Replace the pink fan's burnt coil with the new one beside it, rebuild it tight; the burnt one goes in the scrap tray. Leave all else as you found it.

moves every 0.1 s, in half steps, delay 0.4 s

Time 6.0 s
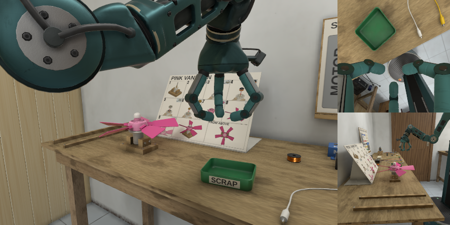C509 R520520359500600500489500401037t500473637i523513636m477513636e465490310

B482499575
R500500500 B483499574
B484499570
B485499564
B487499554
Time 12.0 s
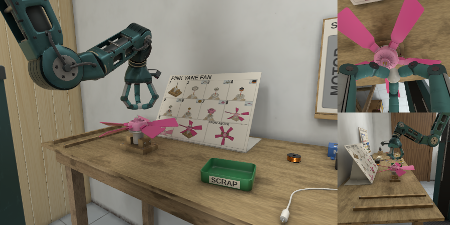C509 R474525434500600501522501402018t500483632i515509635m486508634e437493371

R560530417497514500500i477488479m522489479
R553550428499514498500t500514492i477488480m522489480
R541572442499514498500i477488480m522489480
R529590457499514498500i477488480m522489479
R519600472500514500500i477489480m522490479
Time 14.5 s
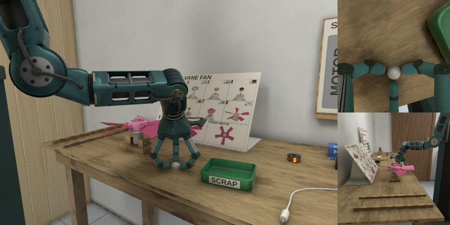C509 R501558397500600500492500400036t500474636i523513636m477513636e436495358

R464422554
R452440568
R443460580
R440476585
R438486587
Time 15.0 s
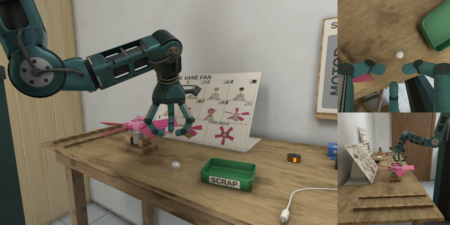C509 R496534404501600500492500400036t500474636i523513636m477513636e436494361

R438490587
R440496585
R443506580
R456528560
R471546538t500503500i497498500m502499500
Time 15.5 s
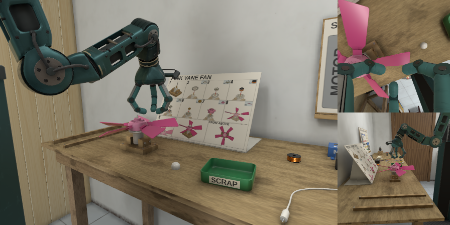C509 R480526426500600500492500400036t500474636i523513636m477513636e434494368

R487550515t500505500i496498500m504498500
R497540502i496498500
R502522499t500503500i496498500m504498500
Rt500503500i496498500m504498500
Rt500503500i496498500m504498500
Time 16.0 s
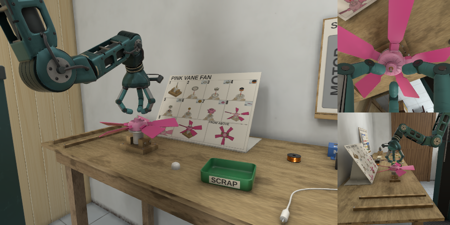C509 R469532442500600500492500400033t500475636i521512636m478513636e432493372

Rt500503500
Rt500502498i494497496m505497497
Rt500507494i488493490m511493491
R500494500t500510492i484491487m515492488
R500476500t500508495i487493491m512493491
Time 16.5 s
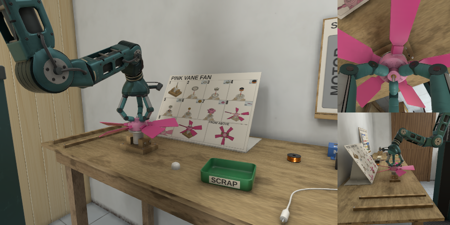C509 R469536442500600500492500400021t500481636i516509637m484509636e431494371

R500454500t500507496i488493492m511493492
R500432500i489494492
R491420502500494500500
R455430507500478500500t500508495i488493491m512493491
R420448512500464500500i487492490m513492490
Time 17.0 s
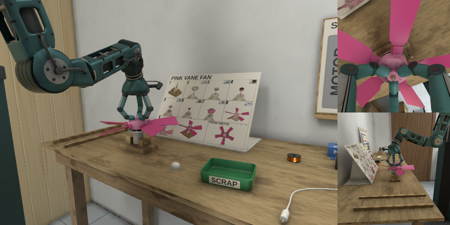C509 R469533442500600500492500400018t500482635i515509635m485509635e432493372

R399472513498458501500
R391490517498458501500
R389502521498458501500i487493491m512493491
R393510526500458500500
R396522533500458500500
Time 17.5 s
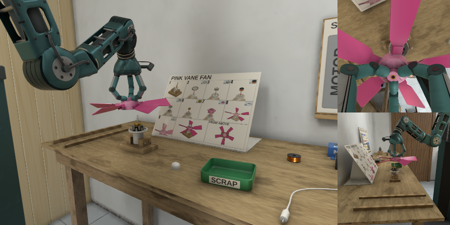C509 R457516444500600501510501401018t500482635i515508635m485509635e431492376

R402530541500458503500
R410540550500458503500
R416548555501458502500
R426556561501458502500
R433562563501458502500t500507495i488493491
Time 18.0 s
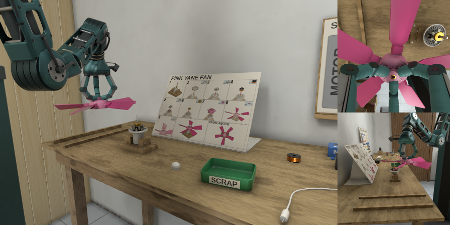C509 R428519451501600500548499412018t500482635i515508635m485509635e424492380

R440568560501458502500
R448572554501460502500
R462572540504464502500
R477568526504472502500
R490554513501482502500
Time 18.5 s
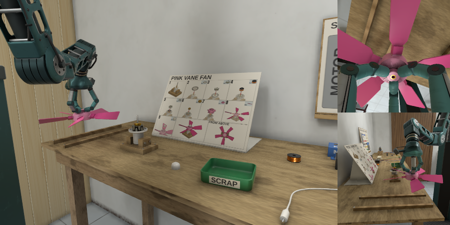C509 R407534467501600499579499438018t500482635i515508635m485509635e419487393

R498538504t500505497i491495494m508495494
R503518500501498502500t500502499i497498498m503498498
Rt500499500i501500500m499500500
Rt500498500i501501500m499501500
R500502500t500498500i502501500m498501500
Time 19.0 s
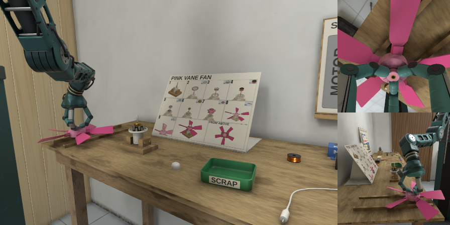C509 R399551474500600500592500461018t500482635i515508635m485509635e417480403

Rt500497500i502501500m498501500
Rt500495500i506503500m495503500
Rt500495501i507504501
R500494500i507504501m496502501e499494498
R500480500i505503501e499480498
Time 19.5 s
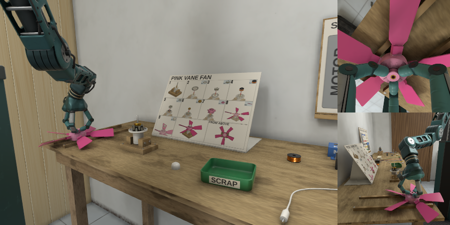C509 R399553475499600500592501461023t500480635i516509635m483510635e417480403

R500464500i501501501e499466498
R500452500i499499500e500460497
R502450499i498499500e500460497
R500452500e499460498
R500458500e499460498
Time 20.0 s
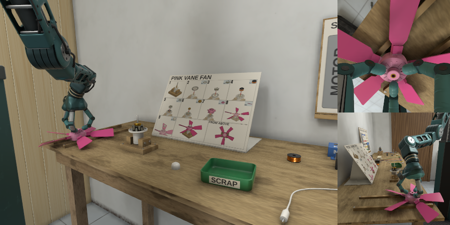C509 R399550475499600500592501461036t500474636i524514636m478513636e417476403

R500462500e500460500
R500470500e500458503
R500484500e498468504
hold
hold
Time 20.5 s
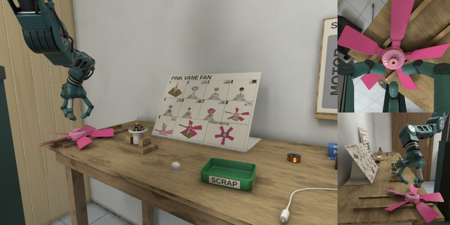C509 R399537474499600500592501461035t500474636i522513636m478513636e417465403

hold
hold
R517482492500514500500
R535464483499528498500
R561464470499540498500
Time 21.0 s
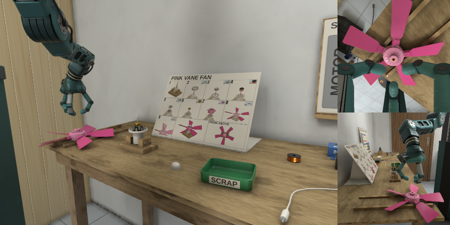C509 R399534475499600500592501461035t500474636i522513636m478513636e417461403

R582472461500550500500
R595482456500554500500
R599490455500556500500
R599494455499556498500
R599494455499556498500
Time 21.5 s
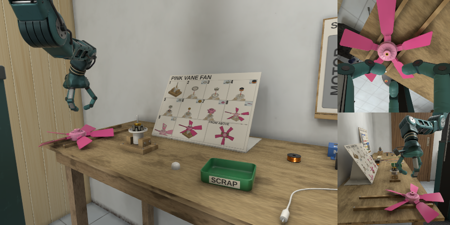C509 R409528470500600500581500441035t500474636i522513636m478513636e421469392

R599494455500556497500
R601494454500558497500
R601494454499556498500
R599498455499556498500
R598508456499556498500
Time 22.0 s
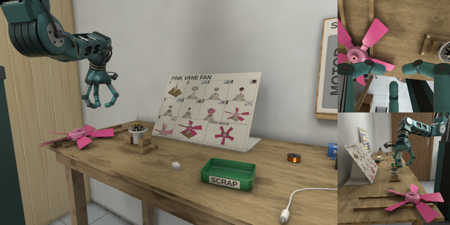C509 R436525458499600500540500408035t500474636i522513636m478513636e426474376

R590524460499552498500
R560546473499538498500
R529564488499522498500t500502500i498499500m502499500
R508562497499510498500t500504500i496498500m504498500
R500548500t500504500i496498500m504498500
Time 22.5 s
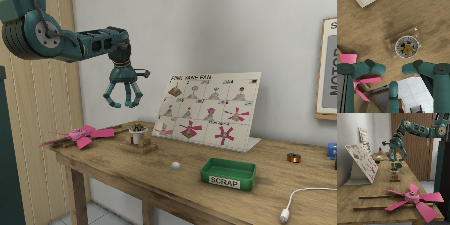C509 R463526445500600500487500401035t500474636i522513636m478513636e429476370

R498526501t500504500i496498500m504498500
Rt500503500i496498500m504498500
Rt500503500i496498500m504498500
Rt500503500m501500500
Rt500503498i495497497m506497496
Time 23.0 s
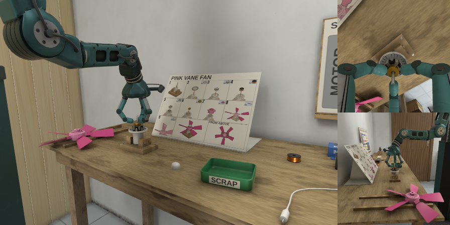C509 R469540442500600499472499404027t500478636i519511636m481511636e429476370

Rt500511492i485491487m516491487
R500500500500494500500t500512491i483490485m518490485
R500500500500460500500t500510493i485491488m516491488
R500500500500424500500i485492489m515491489
R502500499500402500500t500509494i486492490m514492490
R502500499500390500500i486492489m515492489
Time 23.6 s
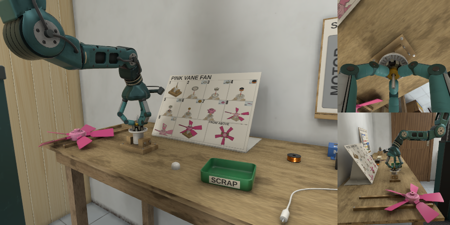C509 R469540442500600499473500404019t500482635i515509636m484509636e429476370

R500500500500382500500t500510493i485491488m516491488
R500500500500378500500t500511492i483491487m517490487
R500500500501378502500i483490486
R500500500498380501500
R500500500500380500500t500509494i486492490m514492490
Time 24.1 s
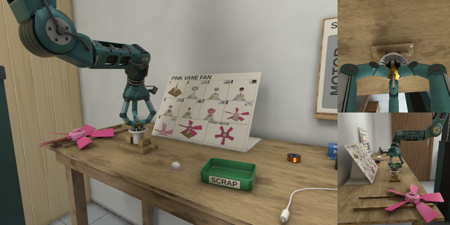C509 R469540442501600500550499413019t500482635i515509636m485509636e438472377

R500500500500380500500t500507495i488493491m512493491
R500500500498380501500t500506496i490494493m510494493
R500500500498380501500t500505497i491495494m509495494
R500500500500380500500t500504497i492495494m508495495
R499500498500380500500
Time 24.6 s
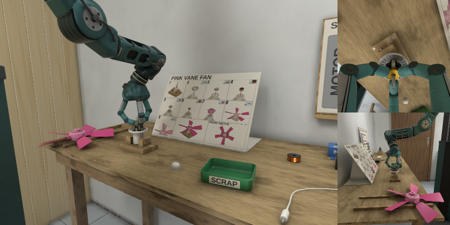C509 R469540442501600501600499508019t500482635i515509636m485509636e449460395

R499500498500380500500i492496495
R500502500500380500500
R500502500499380498500
R500502500499380498500
R500502500500380500500i491495494
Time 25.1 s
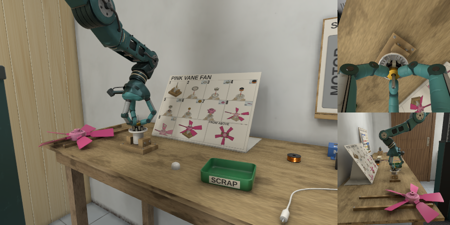C509 R469540443500600501536499593020t500482635i515509636m485509636e446453406

R502502499502380499500t500505497
R502502499502380499500m509495494
R502502499502380499500
R502502499500380500500
R502502499500380500500
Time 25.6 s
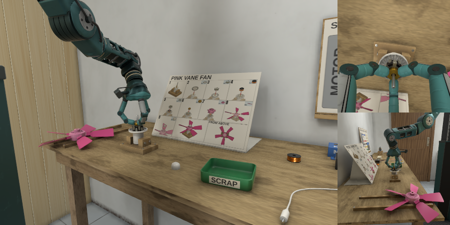C509 R468540442499600500432499573020t500481635i515509636m485509636e434466394

R502502499503384500500t500502499i495497497m505497498
R502502499503394500500t500500501i499500500m501500500
R502502499503416500500t500499500i501500500m499500500
R500502500503484500500t500498500i502501500m499501500
R500502500503554500500t500497499i502501499m498501499
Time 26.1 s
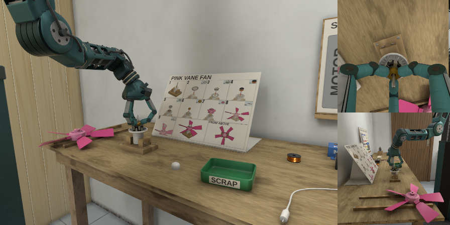C509 R468540442500600498404499471020t500481635i515509636m485509636e428474375

R498502501501594502500t500497500i503502500
R500500503501612502500t500494501i506503501m494504500
R501498504500618500500
R501498502499620498500m496502501
R501500502500620500500i502501500
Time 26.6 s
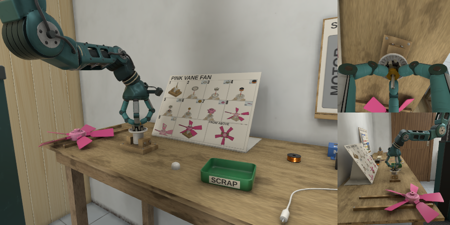C509 R468540442500600499411500455025t500478635i517510636m482510636e428475375

R501500502500620500500
R501498502498622501500
R501498502498620501500
R500500500500620500500
R500500500500620500500
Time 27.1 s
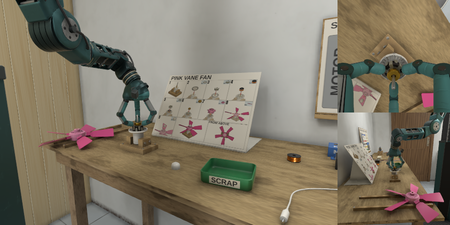C509 R469540442500600501420499559037t500473636i523513637m477513637e434466394

R502498499500620500500
R502498499501620502500
R502500499501620502500
R502500499501620502500
R502500499500620500500
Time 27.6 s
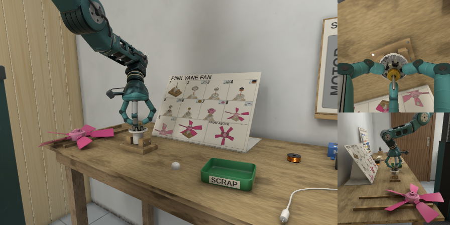C509 R469540442501600500519500598037t500473636i523513636m477513637e446453406

R500500500500620500500
R499500498501620502500
R499500498501620502500
R499500498502618499500
R499500498502620499500
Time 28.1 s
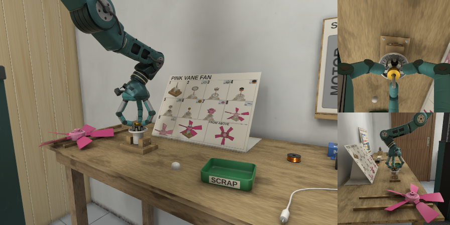C509 R469540442501600500597499525037t500473636i523513636m477513637e449460395

R499500498500620500500t500506500i496498500m504497500
R499500498500620500500
R499502498502614499500t500505500i496498500m505497500
R498502501502604499500t500503500i496497500m505497500
R498500501502592499500t500503500i496498500
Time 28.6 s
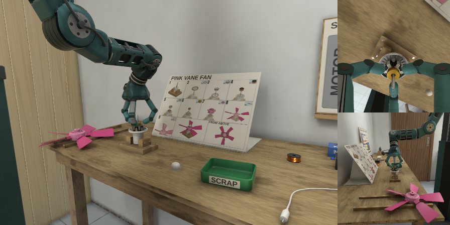C509 R469540442500600500565500424037t500473636i523513636m477513637e438472377

R500500503502556499500t500500499i497498498m503498498
Rt500509493i487493490m513492489
R500500500t500515489i479488482m521488481
R500498500500500500500t500511493i484491488m517490487
Rt500508495i486492490m515492489
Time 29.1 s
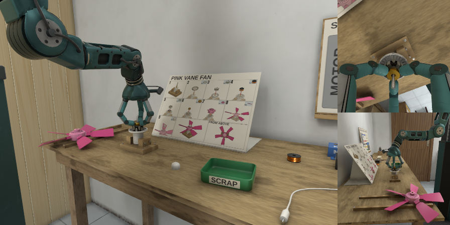C509 R469540442500600500476500403023t500480637i517510637m483510637e429476369

Ri488493491m513492490
Rt500506496i489494492m512493491
Ri490494493m511494492
Rt500505497i491495494m510494493
Rt500504497
Ri492495494m509495493
Rt500504498m509495494
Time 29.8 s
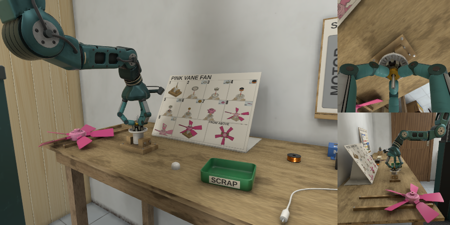C509 R469540442500600500473500404020t500481635i515509635m484509636e429476369

Ri492496495
hold
R500498500500478500500
R499498498498440501500t500503498m508495494
R500498500498414501500i493496495
R500498500500396500500t500504497i492496494
R500498500500384500500t500505497i491495493m509495493
R500498500500380500500t500506496i489494492m511494492
R500498500500380500500t500507496m512494492
R500498500500380500500
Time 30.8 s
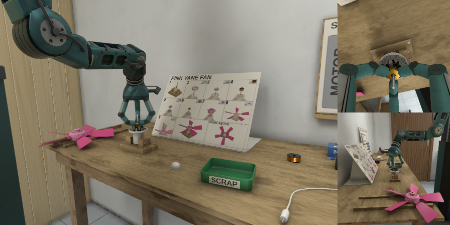C509 R469540442500600499530499405020t500481635i516509635m485509636e434474373

R500498500501380502500i489494491
R500498500498380501500
R500498500498380501500
R499498498500380500500
R499498498500380500500
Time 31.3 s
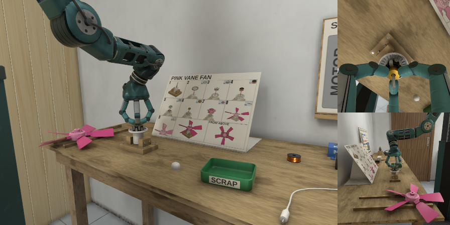C509 R469540442501600501599499485020t500481635i516509635m485509635e447465389

R499498498500380500500
R499498498500380500500
R499498498500380500500
R499498498499380498500
R499498498499380498500
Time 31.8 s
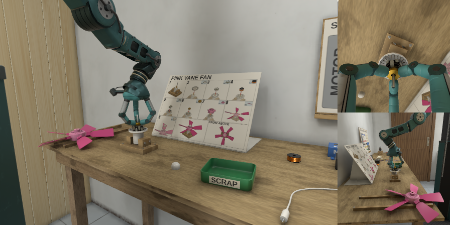C509 R469540443500600501556499583020t500481635i516509635m485509635e449453405

R499500498500380500500t500506496i489494492m511494492
R500500497500380500500
R500500497502378499500
R500500497502380499500
R500500497503380500500
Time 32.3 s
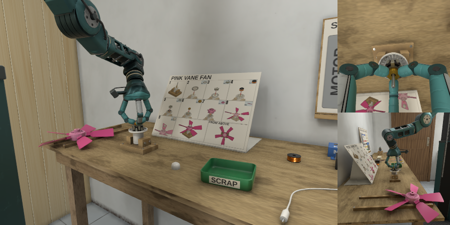C509 R468540443499600500450500587020t500481635i515509635m485509636e437462399

R500500497503380500500
R500500497503382500500t500504497i492495494m508496494
R500500497503388500500t500501499i497498498m503498498
R500500497503398500500t500499500i501500500m499500500
R502498499504446499500t500499500
